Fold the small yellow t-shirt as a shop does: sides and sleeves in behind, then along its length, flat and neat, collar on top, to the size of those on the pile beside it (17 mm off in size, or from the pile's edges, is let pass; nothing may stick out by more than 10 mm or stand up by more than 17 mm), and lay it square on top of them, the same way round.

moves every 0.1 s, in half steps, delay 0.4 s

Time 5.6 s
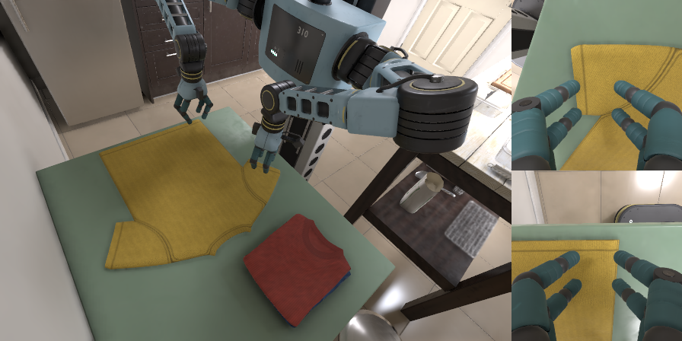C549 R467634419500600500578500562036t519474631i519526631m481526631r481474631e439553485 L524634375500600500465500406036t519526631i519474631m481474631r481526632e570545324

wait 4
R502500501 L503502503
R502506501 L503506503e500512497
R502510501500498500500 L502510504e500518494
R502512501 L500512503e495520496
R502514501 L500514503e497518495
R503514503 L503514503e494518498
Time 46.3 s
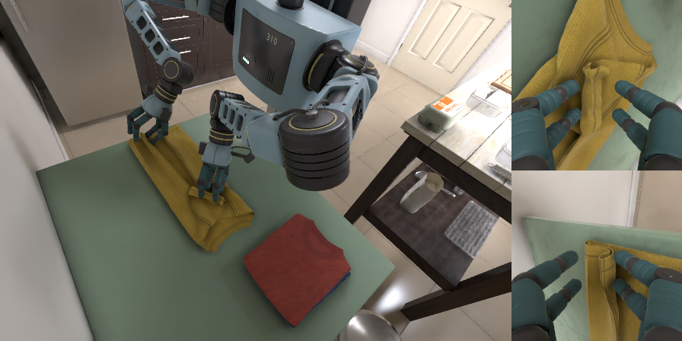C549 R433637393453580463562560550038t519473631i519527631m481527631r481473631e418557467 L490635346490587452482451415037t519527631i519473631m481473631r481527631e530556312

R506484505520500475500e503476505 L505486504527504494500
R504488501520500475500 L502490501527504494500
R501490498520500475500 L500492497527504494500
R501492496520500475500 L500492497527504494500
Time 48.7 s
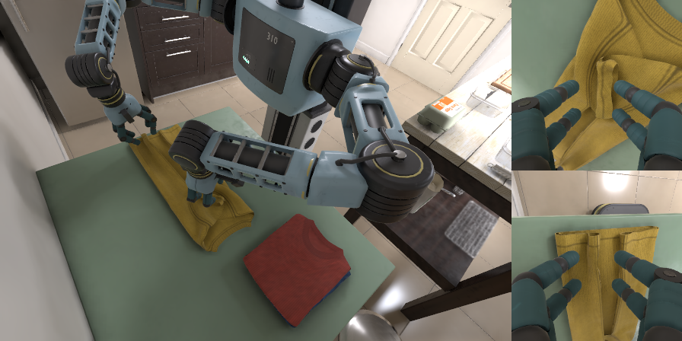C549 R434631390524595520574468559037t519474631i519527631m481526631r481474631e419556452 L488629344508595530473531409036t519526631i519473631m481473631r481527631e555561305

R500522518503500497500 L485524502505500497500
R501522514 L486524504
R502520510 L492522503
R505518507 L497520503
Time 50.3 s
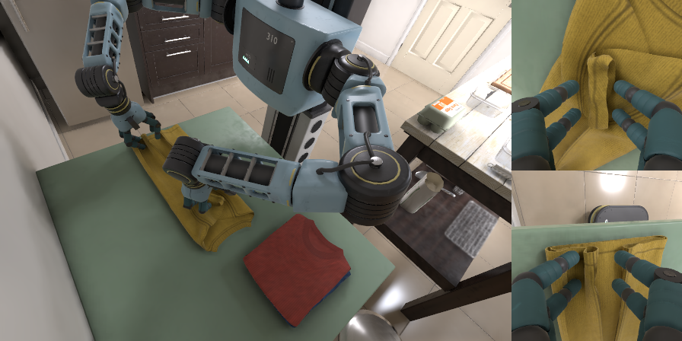C549 R435639393526594521574467559037t519474631i519527631m481526631r481474631e419560453 L486638345510594532473534410036t519526631i519473631m481473631r481527631e550565305

R515498513 L509498524
R515498513 L509500524
R515500513 L509498526
R515500510 L509498526
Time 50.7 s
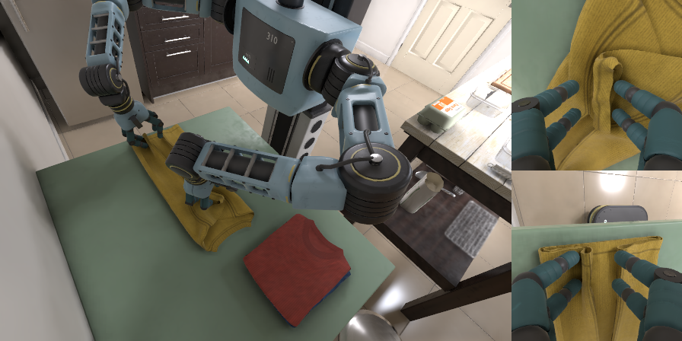C549 R437639395526594521574467559037t519474631i519527631m481526631r481474631e419559455 L487638348510594532473534410036t519526631i519473631m481473631r481527631e550564305

R515498510 L509498526
R515498510 L509500524
R514498512 L507500522
R514498512 L507498522
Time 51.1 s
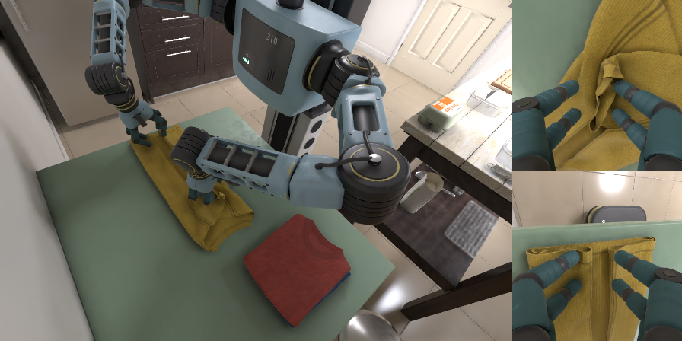C549 R439639397526594521574467559037t519474631i519527631m481526631r481474631e419558456 L488637352510594532473534410036t519526631i519473631m481473631r481527631e550564305

R514496512 L507494522
R512490511499502502500 L507490519499500502500
R512484511497502503500 L507484519496500502500
R512476511496500505500 L507480519493500502500
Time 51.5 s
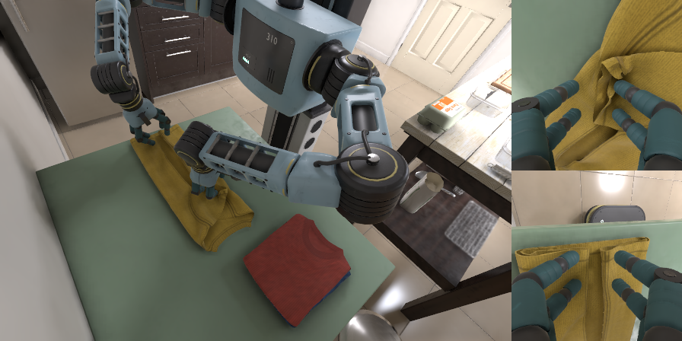C549 R442639398526594521574467559037t519474631i519527631m481526631r481474631e418558457 L489637356510594532473534410036t519526631i519473631m481473631r481527631e549564305

R515470510495500506500 L507474519492500503500
R513466509493500508500 L507468519490500502500
R515464510493500508500 L507464519490500502500
R512464511493500508500 L507466519490500502500
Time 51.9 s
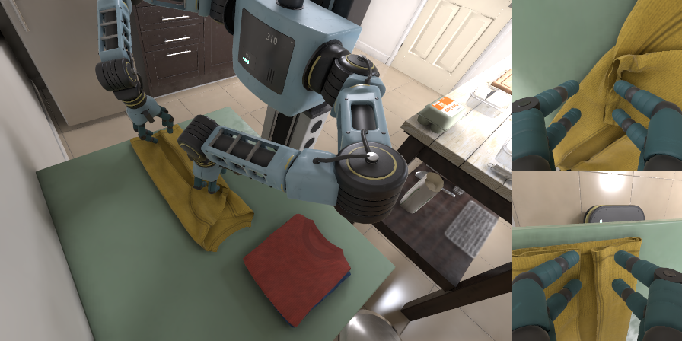C549 R444637400524595520574469559037t519474631i519527631m481526631r481474631e418556460 L490635359509595530473532409036t519526631i519473631m481473631r481527631e548563305

R509474508495500506500 L504476514493500502500
L503488508496500502500
hold
R502498501
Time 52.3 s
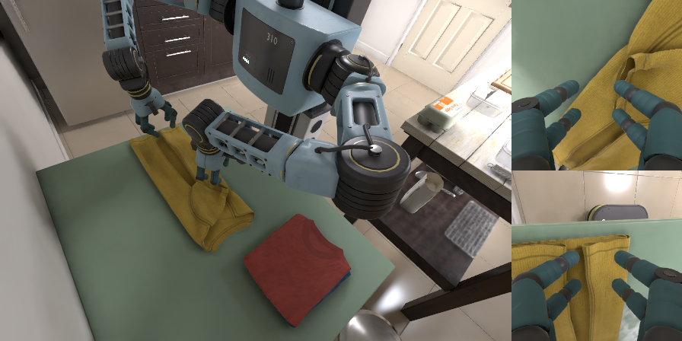C549 R446632402520596516576474560037t519474631i519527631m481526631r481474631e418553464 L491630362508596525473527408036t519526631i519473631m481473631r481527631e547560306

hold
hold
L501498466493514502500
L498500429486530507500
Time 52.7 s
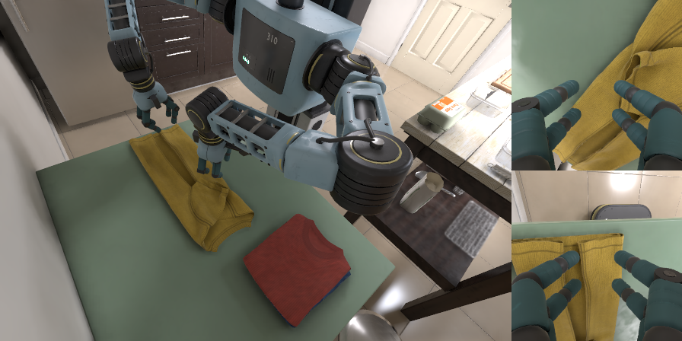C549 R446629402518597515576476560037t519474631i519527631m481526631r481474631e419552465 L491628363507597523472524407036t519526631i519473631m481473631r481527631e547559306

L498502405482540508500
L500502404482540508500e532490497
L500504409482538508500
L499504416484536510500
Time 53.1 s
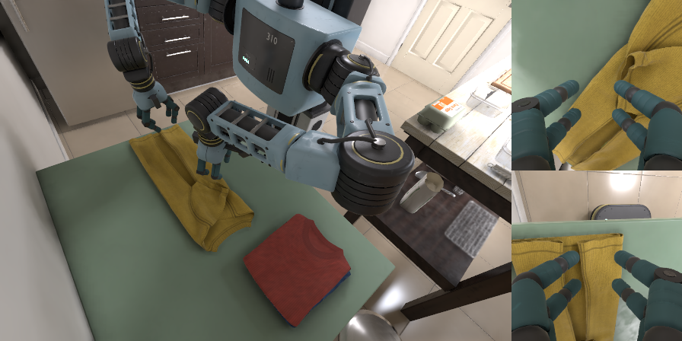C549 R446629402519597515576476560037t519474631i519527631m481526631r481474631e419552465 L491628358507598519466521408036t519526631i519473631m481473631r481527631e549558306

L498506424486534509500
L500508431488530508500
L499510441491528508500
L500510449492524506500
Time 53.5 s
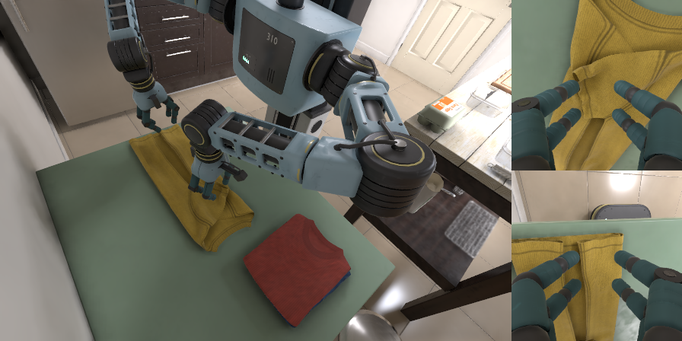C549 R446629402519597515576476560037t519474631i519527631m481526631r481474631e419552465 L490629340505600507442509419036t519526631i519473631m481474631r481527631e555557305

L499510459493520505500
L499512467495518503500
L499514477497516503500
L499518483499514502500
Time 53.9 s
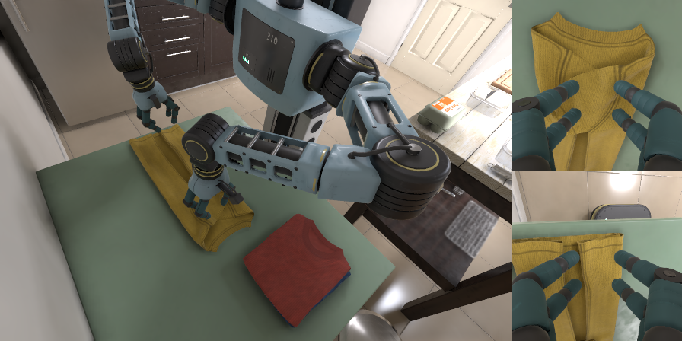C549 R446629402519597515576476560037t519474631i519527631m481526631r481474631e419552465 L490631330501600502430502429036t519526631i519473631m481474631r481527631e559558305

L499522489499510502500
L499524492
L497522495500504500500
L495518496
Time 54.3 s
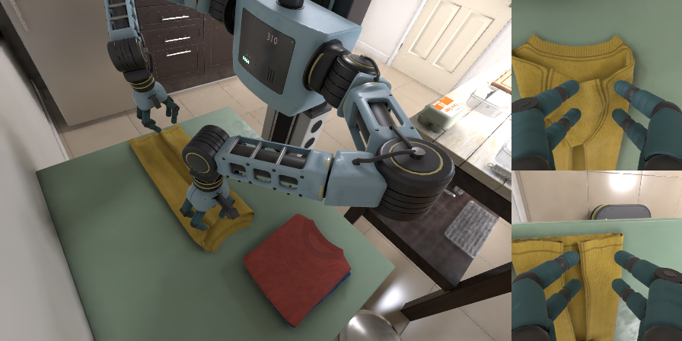C549 R446629402519597515576476560037t519474631i519527631m481526631r481474631e419552465 L489634325500600501423501436036t519526631i519473631m481474631r481527631e561559305

L497516497
L497514497
L498512496
L497512497
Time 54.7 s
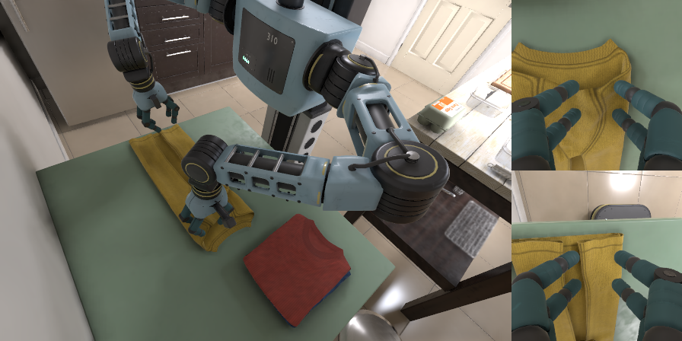C549 R446629402519597515576476560037t519474631i519527631m481526631r481474631e419552465 L489638324500600501422501438036t519526631i519473631m481473631r481527631e560561305

L498510499
L497508500
L498506499
L500504500
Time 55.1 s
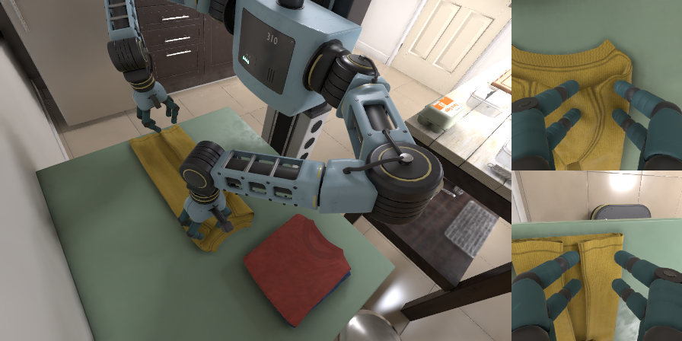C549 R446629402519597515576476560037t519474631i519527631m481526631r481474631e419552465 L488640323500600501422501438036t519526631i519473631m481473631r481527631e559562305

L500504500
hold
hold
Lm500501500
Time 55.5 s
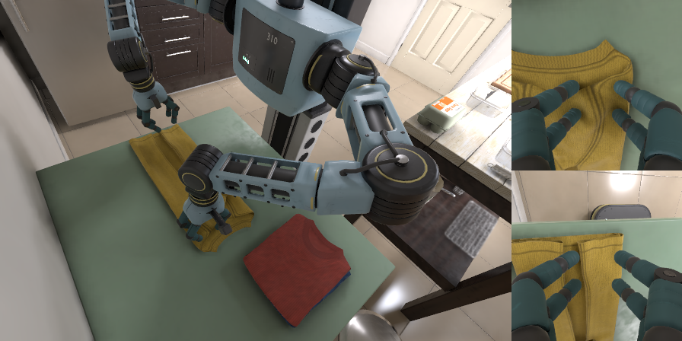C549 R446629402519597515576476560037t519474631i519527631m481526631r481474631e419552465 L488641323500600501422501438036t519526631i519473631m481473631r481527631e558562305

hold
L502498501
hold
L502500501
L502502501
hold
L502502501
L502502501
L502504501
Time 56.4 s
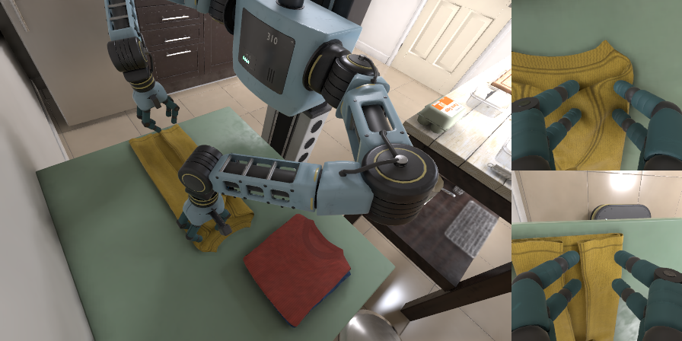C549 R446629402519597515576476560037t519474631i519527631m481526631r481474631e419552465 L488642323500600501422501438036t519526631i519473631m481474631r481527631e558562305

hold
Lm500501500
Lt499500501m500501501
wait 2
Lt500501500
hold
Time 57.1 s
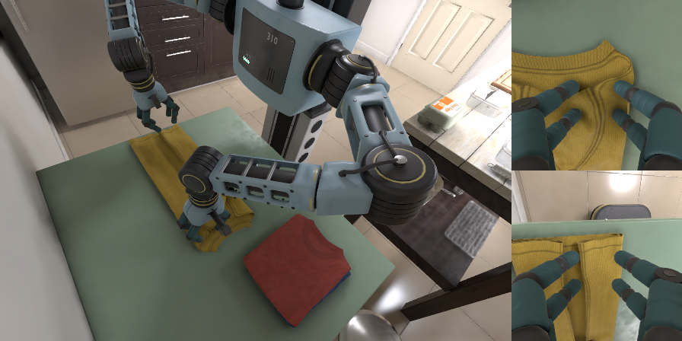C549 R446629402519597515576476560037t519474631i519527631m481526631r481474631e419552465 L488642323500600501422501438036t518526631i519473631m481474632r481527631e558563305

hold
L502492501
L500482503497500500500m500501500
L500472503
L499466504
L498460509500496500500m500500499
L492456515500492500500
L486450522500482500500m500499500
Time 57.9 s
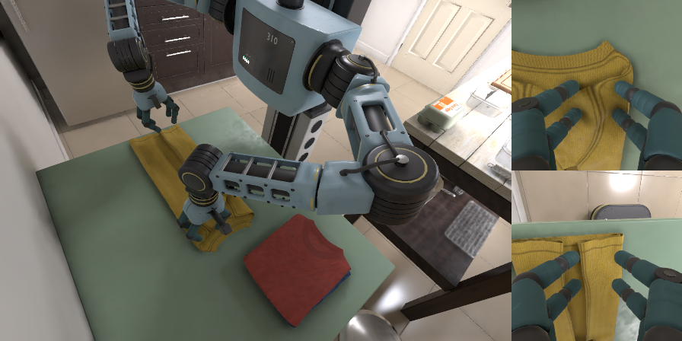C549 R446629402519597515576476560037t519474631i519527631m481526631r481474631e419552465 L488639323500600500422500437037t518526631i519473631m481475632r481527631e558562305

L481446531500474500500m500499500
L473440540500466500500
L473438543500464500500
L481456534500474500500
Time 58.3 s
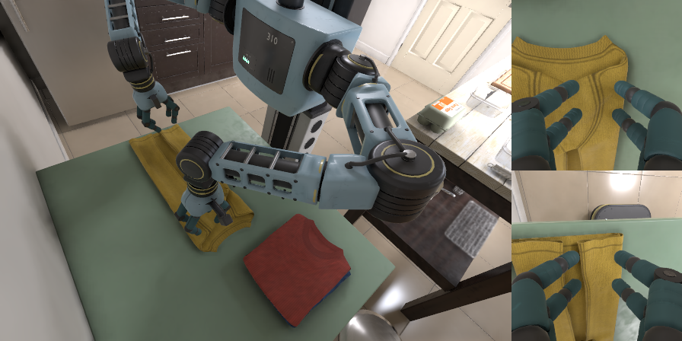C549 R446629402519597515576476560037t519474631i519527631m481526631r481474631e419552465 L486632326500600500426500432037t518527631i519473631m481474631r481527631e558560305

L490476518500486500500
hold
hold
L502500501
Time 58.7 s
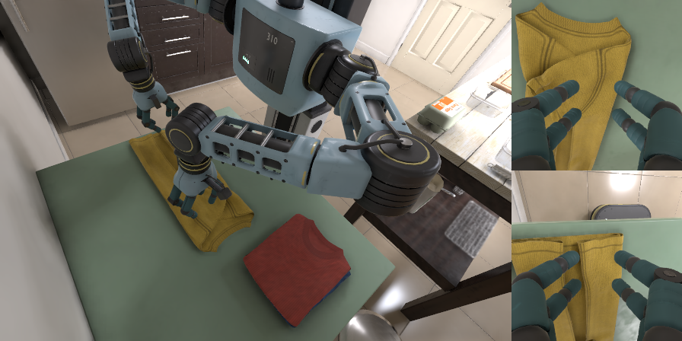C549 R446629402519597515576476560037t519474631i519527631m481526631r481474631e419552465 L482623332500600499440499420037t518527631i519473631m481474631r481527631e553556305

hold
hold
B500500501
B498496508
B494488520
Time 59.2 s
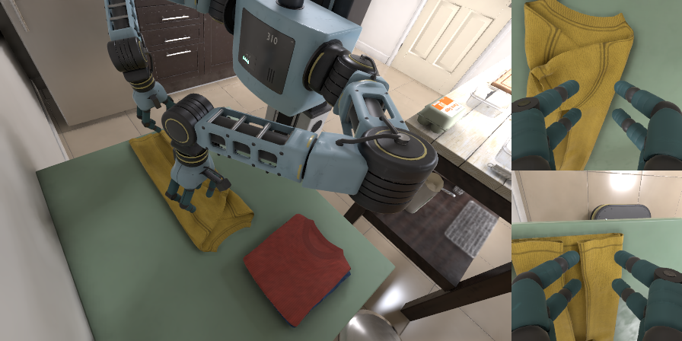C549 R446629402519597515576476560037t519474631i519527631m481526631r481474631e419552465 L481622332500600500441500420037t518527631i519473631m481474631r481527631e552556305

B489480535
B486473548
B484467558
B482462566
B481459571
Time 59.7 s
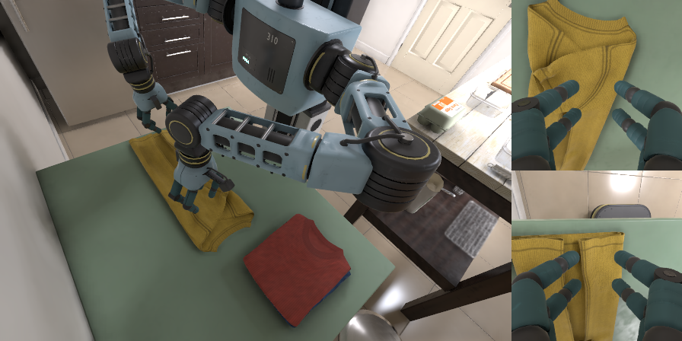C549 R447629401518597516572476565037t519474631i519527631m481526631r481474631e416552463 L486623333500600500445500416037t518527631i519473631m481474631r481527631e559556312

B480459572
B481460570
B482463565
B484467558
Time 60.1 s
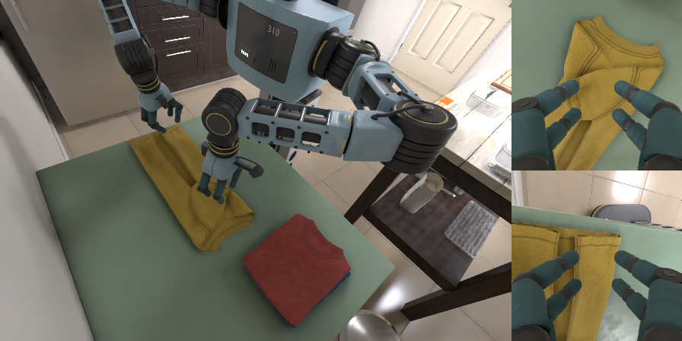C549 R449629402515597519561476576037t519474631i519527631m481526631r481474631e407552456 L500622342500600500460500408037t518527631i519473631m481474631r481527631e577556335

L500500500 B487474547
B491481534
B495489519
hold
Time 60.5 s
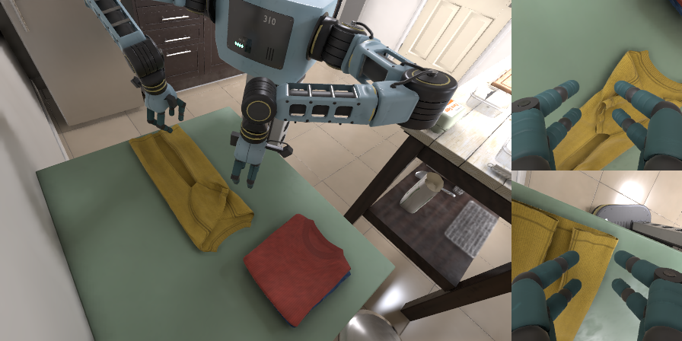C549 R452629403511597521544476587037t519474631i519527631m481526631r481474631e400552447 L514622355500600500480500402037t518527631i519473631m481474631r481527631e590556363

hold
hold
hold
hold
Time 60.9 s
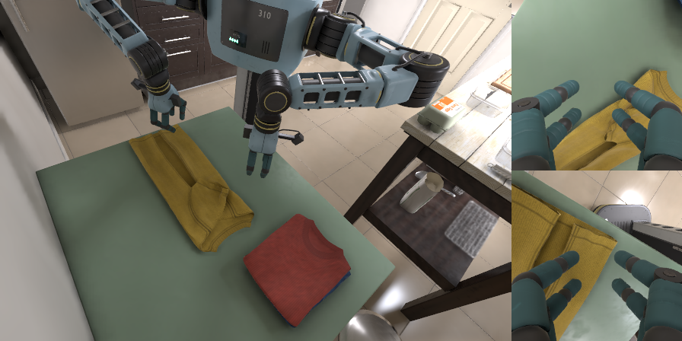C549 R453629404509597522536476590037t519474631i519527631m481526631r481474631e398552444 L518622361500600500489500401037t518527631i519473631m481474631r481527631e593556373

hold
hold
hold
R494498498498492499500t500502500i500498500m500497500r500503500 L471506482500504500500
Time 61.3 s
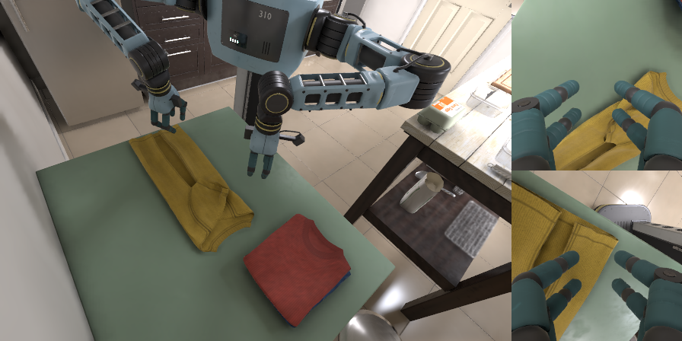C549 R453629403509597522536476590037t519474631i519527631m481526631r481474631e398552444 L519622360500600500489500401037t518527631i519473631m481474631r481527631e593556372

R487498494496482499500t500505499i500492499m500492498r500508498 L441514461500508500500
R480498490494474498500t500502499i500497499m500496499r500504499 L419520447500510500500
R477498487493470496500t500499500i500501500m500502500r500499500 L416520447500510500500
R477496487493468496500i500503501m500504501 L422520453499510502500t500499500
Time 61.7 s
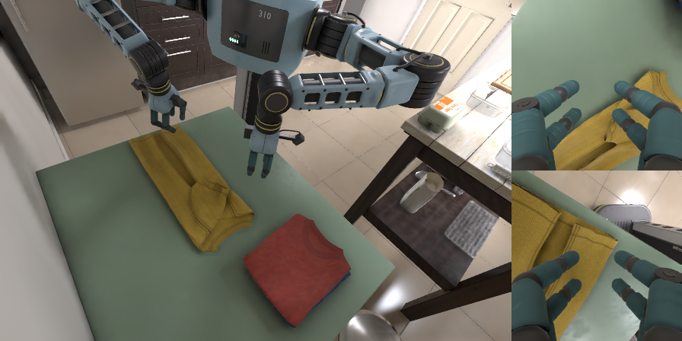C549 R453629403509597522535476591036t519474631i519526631m481525631r481474631e398552444 L518622359500600500488500401037t518527631i519473631m481474631r481527631e592556372

R475496486493466496500 L431520458499510502500
R474498488490464496500 L444522464497508503500
R472500486490462496500 L453522469497508503500
R472502483490460496500 L465524480
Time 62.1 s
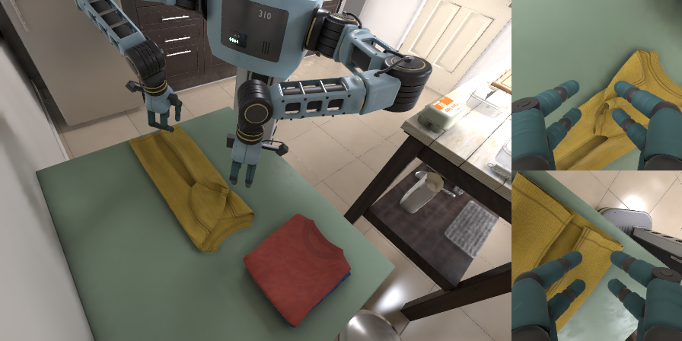C549 R449629401507598520519479596033t519475631i519524631m481523631r481477631e397552445 L504626350501600501482501402037t518526631i519473631m481474631r481527631e577558367

R472502483490460496500 L477522487499504502500
R472504483491460495500 L488524495
R471506485490460496500 L496524499
R471508485491460498500 L500526503
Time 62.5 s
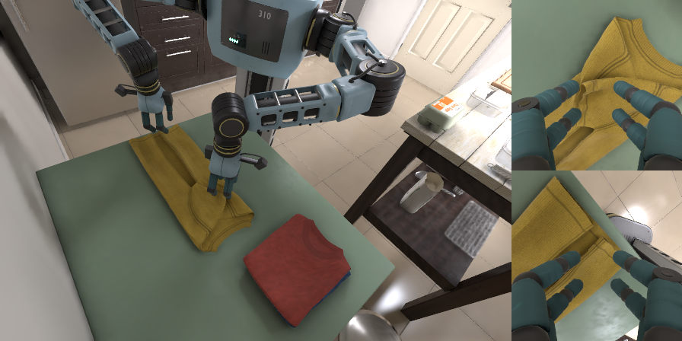C549 R444629398506599516496484599035t519475631i519525631m481525631r481476631e396553447 L495630344500600500478500403036t518526631i519473631m481474631r481527631e567561366

R471510485491462498500 L503526505
R472510483491462498500 L505526507
R474512485491464495500 L503524505
R475512486491466495500 L503522505
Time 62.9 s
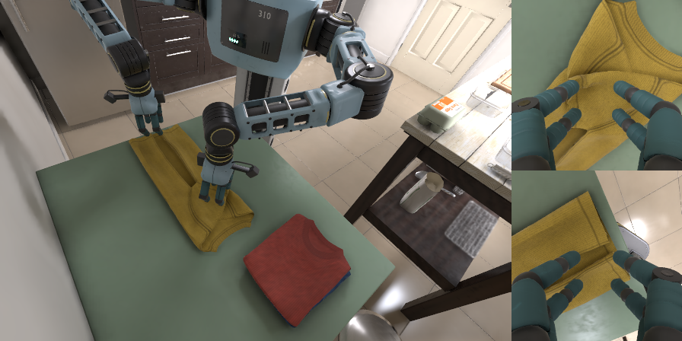C549 R440630395505599512475489596035t519475631i519525631m481525631r481476631e394555449 L493634344500600500477500403036t518526631i519473631m481474631r481527631e565563366

R477512487493468496500e498500506 L503520505
R479510487491470498500e500502500 L505518507
R481510488493472499500 L505516507
hold
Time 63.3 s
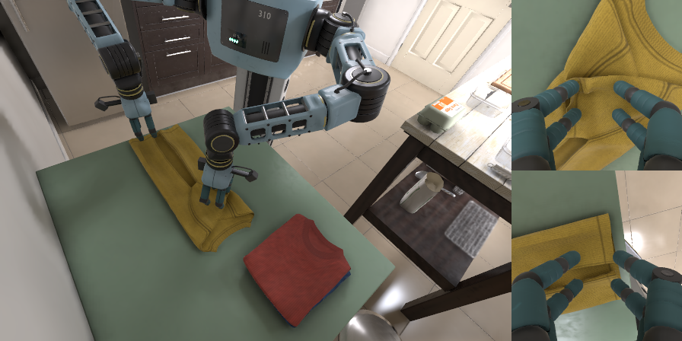C549 R435632392505599509454495589035t519475631i519525631m481525631r481476631e393556451 L494638344500600500477500403036t518526631i519473631m481474631r481527631e565565366

hold
R499500502
hold
R502498501500500500500
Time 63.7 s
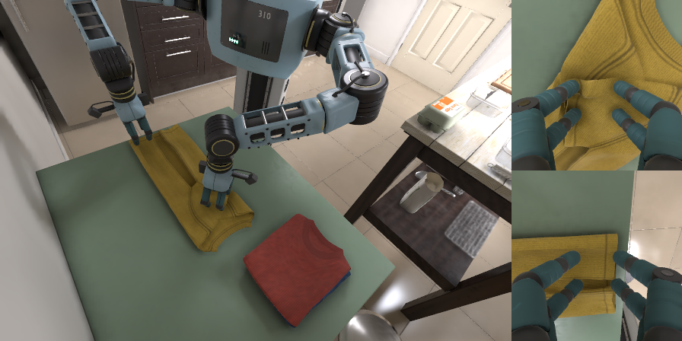C549 R431634390506600505439499580035t519475631i519525631m481525631r481476631e393557452 L494642345500600500477500403036t518526631i519474631m481474631r481527631e565566366

Lt501501500r500499501
Li500500501
hold
L502502501r500499500
L502504501
Lt500500499
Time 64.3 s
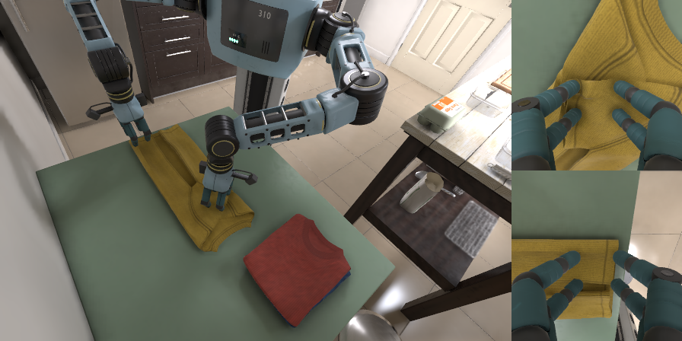C549 R430634389506600505438500578035t519475631i519525631m481525631r481476631e393557452 L494642345500600500477500403036t519526630i519474631m481474631r481526631e565566366

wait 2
Lt499500500
Li500499500r500499499
hold
Lt500500501
hold
Lm500499501r500499500
L502498501t500499500i500501500m500501500
L500490503t500495499i500507499m500507499r500493499
L500482506500498500500t500491498i500513497m500513497r500488497
L501474508t500491498i500513497m500513497r500488497
L499468513500496500500t500495499i500508498m500507498r500493499
L496464520500494500500t500498500i500502500m500502500r500498500
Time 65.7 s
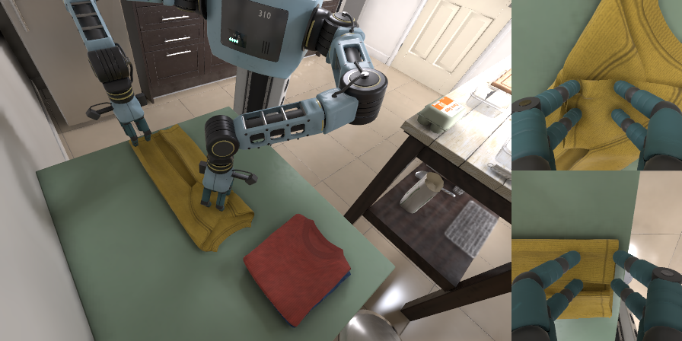C549 R430634389506600505438500578035t519475631i519525631m481525631r481476631e393557452 L494641345500600500477500403033t518525631i519475631m481475631r481525631e565566366

L489462530500488500500t500508502i500489503m500489503r500511503
L482460545500484503500
L479464548500484503500i500490502r500509502
L487478533
